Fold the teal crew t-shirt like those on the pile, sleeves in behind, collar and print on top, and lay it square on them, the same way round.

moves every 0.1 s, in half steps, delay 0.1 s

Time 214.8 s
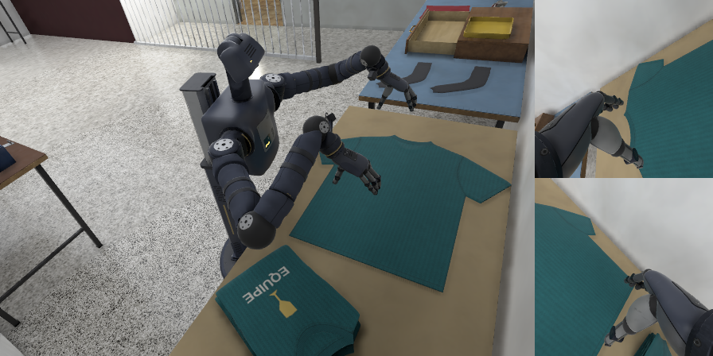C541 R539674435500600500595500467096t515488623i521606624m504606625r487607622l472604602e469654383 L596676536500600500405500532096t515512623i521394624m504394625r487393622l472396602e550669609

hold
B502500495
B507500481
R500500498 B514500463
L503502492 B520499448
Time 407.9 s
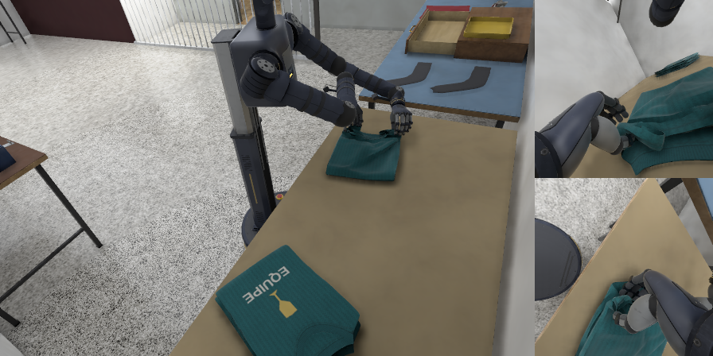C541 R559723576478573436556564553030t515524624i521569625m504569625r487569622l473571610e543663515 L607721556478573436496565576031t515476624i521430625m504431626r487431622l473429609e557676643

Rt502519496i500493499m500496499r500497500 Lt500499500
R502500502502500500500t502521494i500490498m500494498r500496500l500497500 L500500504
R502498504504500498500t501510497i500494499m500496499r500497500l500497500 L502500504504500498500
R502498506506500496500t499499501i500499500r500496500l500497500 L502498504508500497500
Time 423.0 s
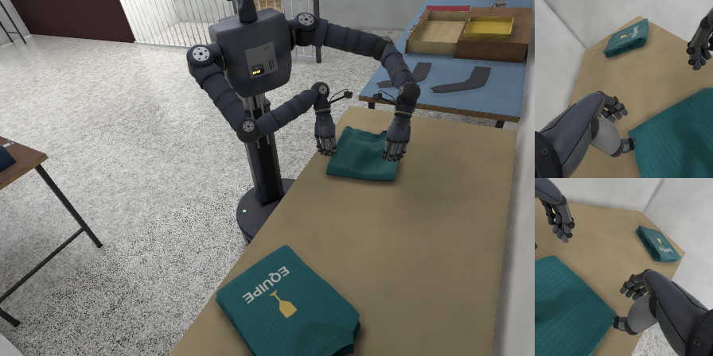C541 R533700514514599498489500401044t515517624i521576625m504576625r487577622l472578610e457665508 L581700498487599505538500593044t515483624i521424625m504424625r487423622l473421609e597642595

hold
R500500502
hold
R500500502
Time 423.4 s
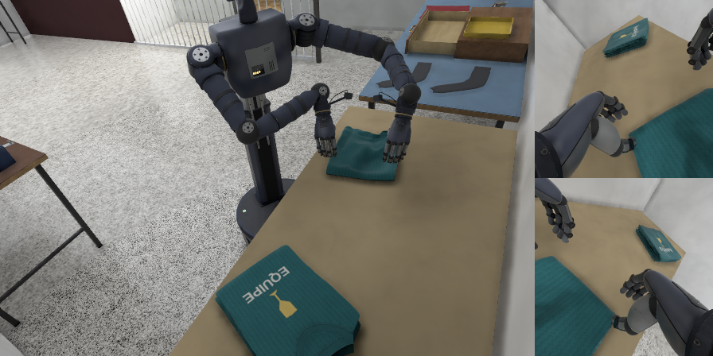C541 R533700513514599499489500401044t515517624i521576625m504576625r487577622l472578610e456665508 L581700497487599505538500592044t515483624i521424625m504424625r487423622l473421609e596642593

hold
hold
hold
R500506500 L498506500
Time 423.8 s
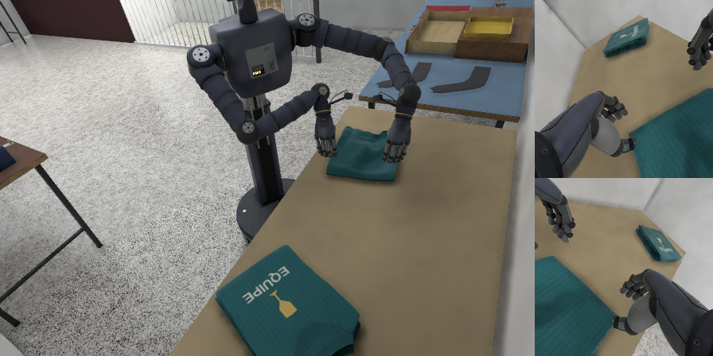C541 R533700513514599499489500401044t515517624i521576625m504576625r487577622l472578610e457665508 L581701496487599506538500592044t515483624i521424625m504424625r487423622l473421609e596642594

R498516498502500498500e496496494 L498516498502500498500
R498528496504502498500e493490487 L498528494504502498500
R498536494506502498500e493488485 L499536492506502498500
R498540494506502498500e493492487 L499542492506502498500
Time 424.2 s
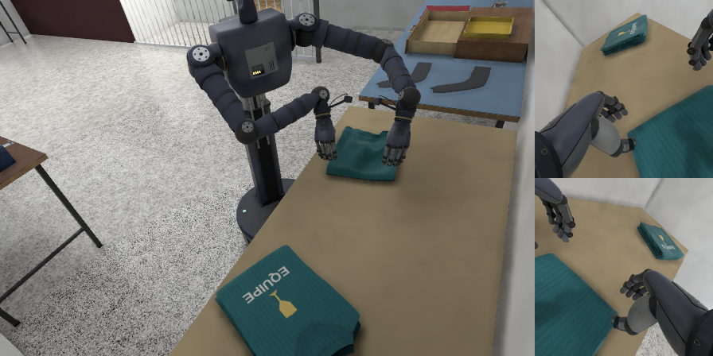C541 R533705513515599500488502401044t515517624i521576625m504576625r487577622l472578610e456664506 L581705496488599507539498592044t515483624i521424625m504424625r487423622l473421609e596644592

R498542494506502496500e490500493 L498544494506502496500
R498542496506502496500 L498542494506500496500
R498542496506502498500 L499540492506500496500
R498542496506500498500 L497540492506502498500
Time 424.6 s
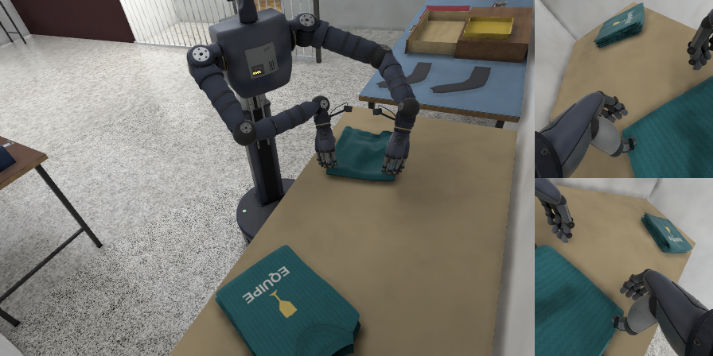C541 R533714512516599505487507401044t515517624i521576625m504576625r487577622l472578610e454664505 L581714494490599513539492592044t515483624i521424625m504424625r487423622l473421609e593647587

R498540494506500496500 L497540492506502498500
R498530496 L498532494
R498520498504502498500 L498522496502500498500
R500518500 L498516498
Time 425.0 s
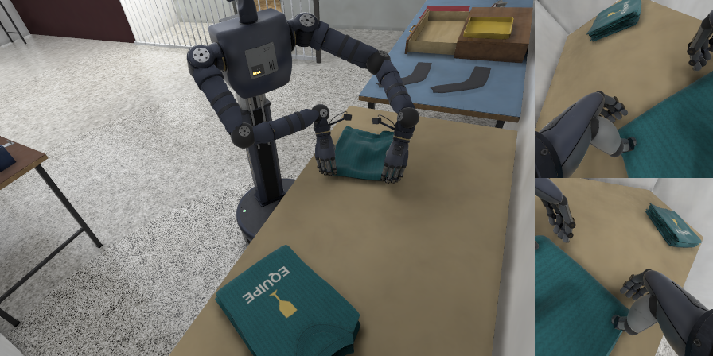C541 R533721511518598508487511401044t515517624i521576625m504576625r487577622l472578610e451667506 L581722493491598516540489591044t515483624i521424625m504424625r487423622l473421609e590650582

R500518500 L500518500
R500516500 L500516500
R500514500 L500514500
R500510500 L500512500
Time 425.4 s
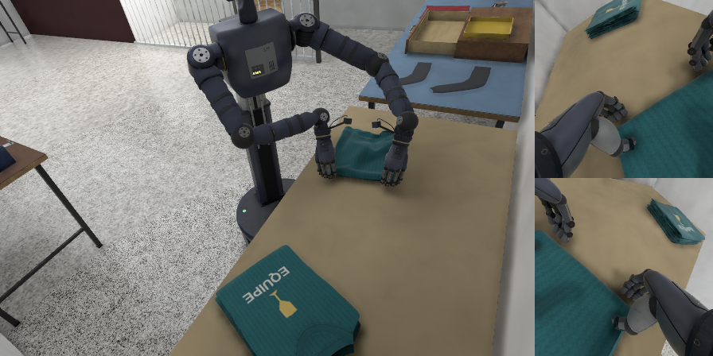C541 R533725511518598509486512402044t515517624i521576625m504576625r487577622l472578610e451669508 L580725493491598517540488591044t515483624i521424625m504424625r487423622l473421609e588652581

R500508500 L500510500
R500508500 L500506500
L500504500
R498502500
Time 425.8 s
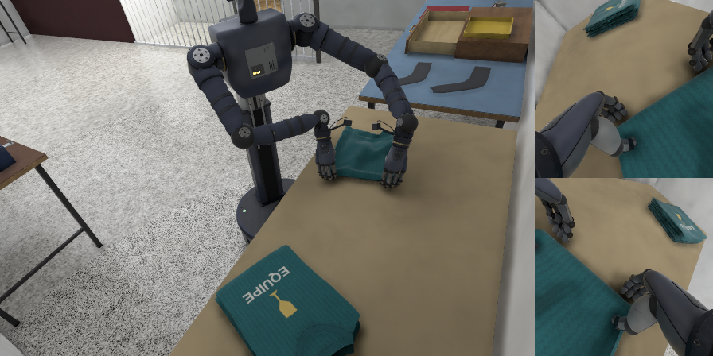C541 R533727511518598509486512402044t515517624i521576625m504576625r487577622l472578610e451670508 L581727493491598517540488591044t515483624i521424625m504424625r487423622l473421609e588653580

hold
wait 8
Rt500505500i500497500m500496500r500495500l501497500 Lt500495500i500504500m500504500r500504500l500505500
R500500502498500500500i500496500m500495500 Lt500494500i500505500r500505500l500506500
Rt500505500i500496500m500495500r500495500l500497500 Li500505500m500504500r500505500l500506500
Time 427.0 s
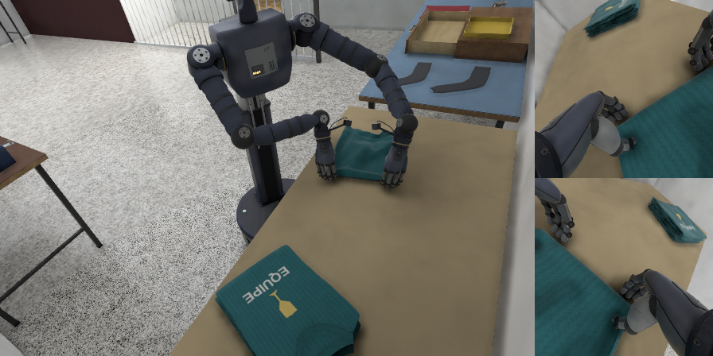C541 R533727511518598509486512402041t515519624i521575625m504574625r487574622l472577610e451670508 L581727493492598517540488591041t515481624i521426625m504426625r487425622l473424609e588653580

Rt500505500i500496500m500495500r500495500l500497500 L500500502t500495500i500505500m500504500r500505500l500506500
Ri500496500m500495500r500495500l500497500 L500500502498500502500t500496500i500505500m500504500r500505500l500505500
R502500500498500502500t499504500m500495500r500495500l500496500 Lt500495500i500505500m500504500r500505500l500505500
Rt499505500i500496501m500495500r500495500l500496500 Lt500495500i500505500m500504500r500505500l500505500
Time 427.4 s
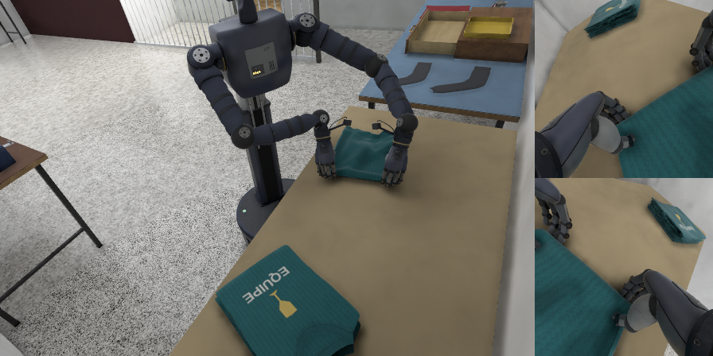C541 R533727511518598509486511402031t516523625i521569625m504568625r487568622l473573610e451670508 L581727493491598516540489591031t515477625i521432625m504431625r487432622l472431609e588653581

Rt500505500m500495500r500495500l500496500 L498498500498500500500t500494500i500505500m500504500r500505500l500504500
R500500500t500506500i500495500m500495500r500495500l500495500 Lt500494500i500505500m500504500r500505500l500505500
Rt500506500i500493500m500494500r500495500l500495500 L500500500t500494499i500505500m500504500r500505500l500504500
R500498500498500500500t500507500i500493500m500494500r500494500l500494500 Lt500493499i500505500m500504500r500505500l500504500
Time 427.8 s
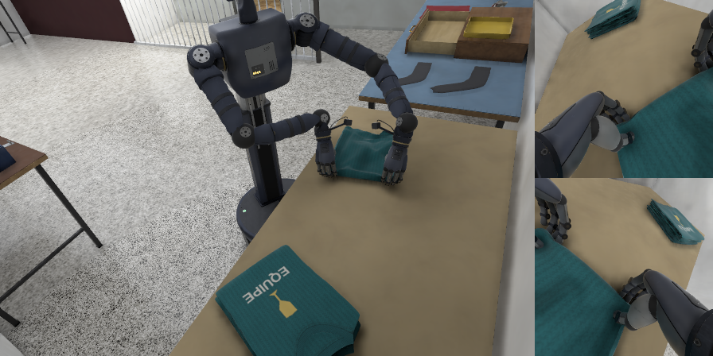C541 R533727511517598508486510402022t515527625i521565626m504562626r487562622l472568610e452670509 L581727493491598515540490591021t515472625i521438626m504435625r487438622l472437609e588653582

Rt500507500i500494500m500494500r500494500l500494500 L500498500498500502500t500493499i500506499m500505500r500505500l500504500
Rt500508499i500493499m500494499r500494500l500494500 Li500506500m500505500r500505500l500504500
R500498500498500502500t500508499i500493499m500494499r500494500l500494500 L500498500t500495500i500506500m500505500r500506500l500504500
Rt500508499i500493500m500494500r500494500l500494500 L500498500t500495500i500506500m500505500r500506500l500504500
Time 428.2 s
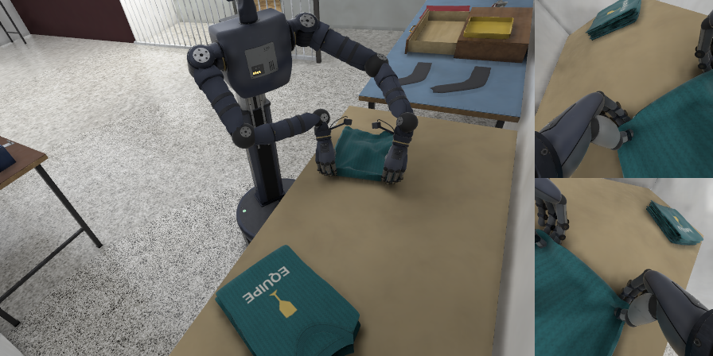C541 R533727511517598507486509401010t515532625i521557626m504556626r487555622l472560610e452670509 L580726493490599514540491591011t516468625i521442626m504441625r487444622l472442609e588653582

R500498500t499508499i500494500m500494500r500494500l500494499 Lt500494500i500508499m500505500r500506500l500505500
Rt499503499i500492499m501493499r500495499l501494499e500494494 Lt500492499i500508498m500505500r500506499l500505500
Rt500507498i500495498m501497498l501494500 L500498500t499496499i499509498m500506500r500505499l500505500
Rt501524492i499487495m501493496 Li499505498m500506499l501504500
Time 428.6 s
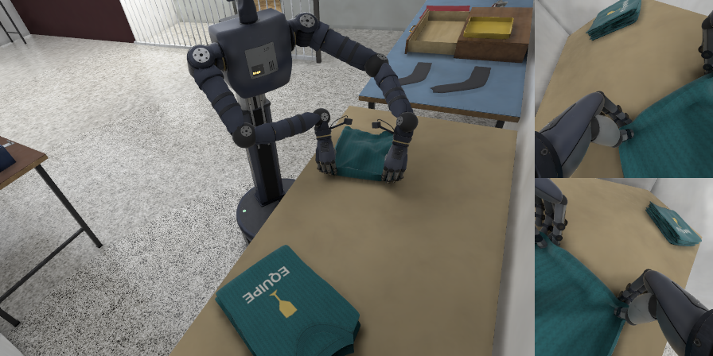C541 R533726511517598506486508401006t516531626i521553627m504551627r487548622l472553609e452669509 L580726493490599514540491591007t516468626i522447626m504445626r487450622l472448609e588653582

Rt504541482i498481491m501490494l500497500 Li499503499m500507499
Rt506550472i497476487m501486492 Lt501484496i499506498m500503498
Lt503468488i498515494m501507496
Lt505454477i498524488m501511493
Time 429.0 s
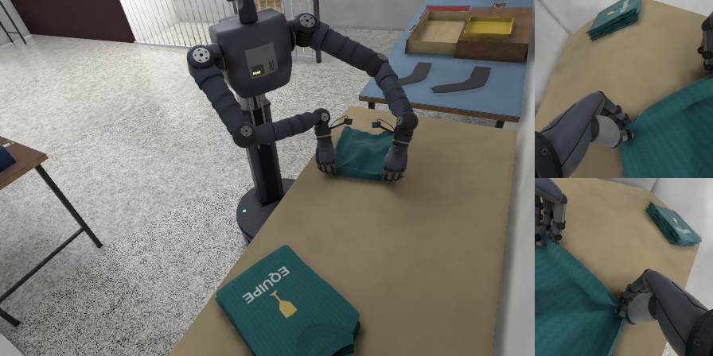C541 R533726511517598506486508401002t516535625i521552626m504552626r487548621l472549609e452669508 L580726493490599514540491591005t515468626i521447626m503448626r487452621l473451609e588653582

Lt506452473i498527486m502513492
hold
L502502500498500500500t507453473i498528486m504513493
hold
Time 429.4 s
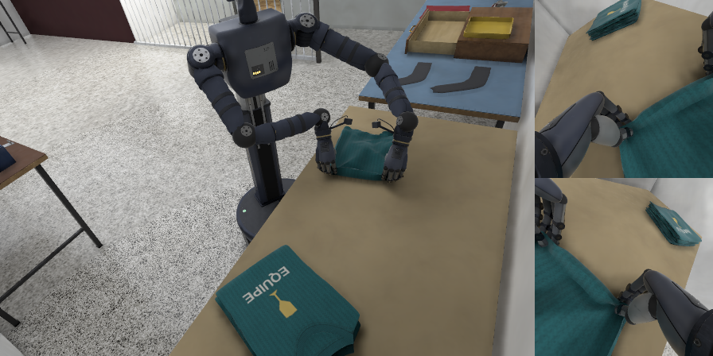C541 R533726511517598506486508401002t516535625i521552626m503552626r487548621l472549609e453669508 L580726493490599514540491591003t515465625i521447626m501448626r487452621l473451609e588653582

hold
hold
R500494500 L500496502
R500486502 L500488502
R502478504498500500500 L502478504
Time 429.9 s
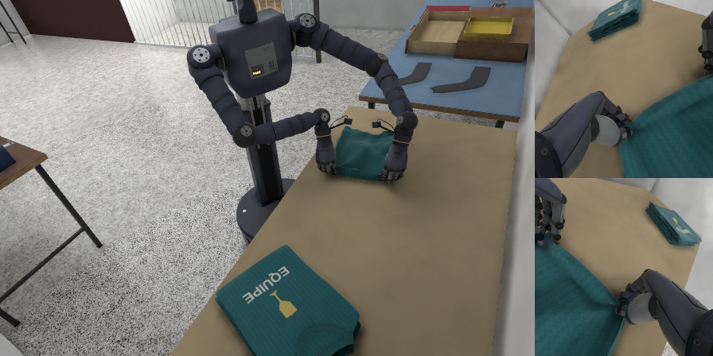C541 R533726511517598506486508401002t516536625i521552626m503552626r487548621l472549609e453669508 L581725493490599513540492591002t516465625i521447626m502448626r487452621l473451609e589653583

R502470506 L502470504498500502500
R502466506 L502466504e513480513
R502466506498500502500 L502466506498500500500
R502466506 L502466506
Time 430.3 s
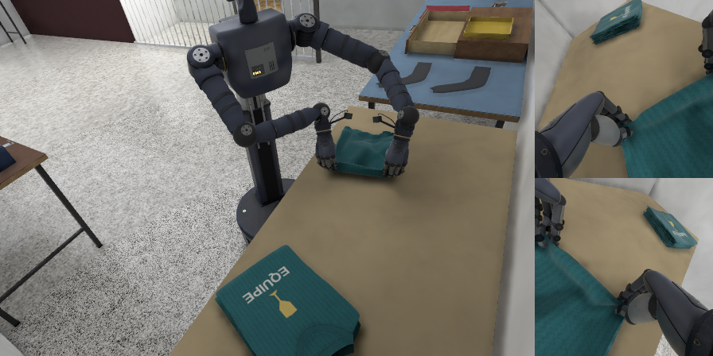C541 R534720512517598505486508401002t516536625i521552626m503552626r487548621l472549609e453667507 L581720494490599512540493591002t516465625i521447626m502448626r487452621l473451609e591650585

R502466506 L502466506498500502500
R504466506498500500500 L502466504
R502468506 L502468504
R502476504e508486495 L502474504
